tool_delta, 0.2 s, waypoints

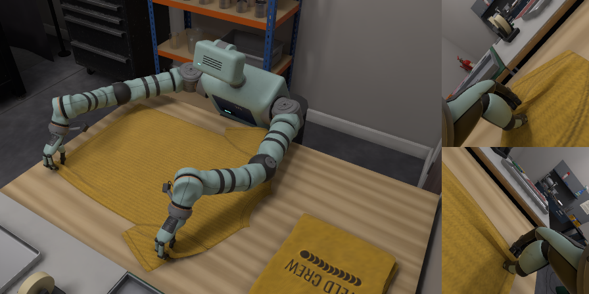R -550 910 975, 0 100 0, -51 0 -86, 14, tips 13 24 104, 18 51 105, 4 51 105. L -142 910 637, -1 100 0, 51 0 86, 19, tips 12 -23 104, 18 -55 105, 4 -55 105. Base. Camera 923, 0 65 76, 100 -1 0

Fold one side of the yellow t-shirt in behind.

R499498504500500500492t500504500i500494500m500495500 L499502505499500500494t500498501i500505500m500504501
